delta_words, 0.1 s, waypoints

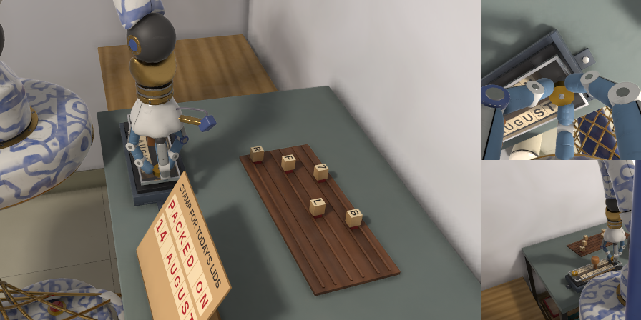R -124 638 811, 0 100 1, -73 1 -68, 19, tips 0 -16 145, 17 3 145, -12 14 145. Base. Camera 1499, 2 61 80, 100 -3 0

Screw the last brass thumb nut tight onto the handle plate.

R right 0 cw 13 close 15t500515492i475499487m516478486 B500500500
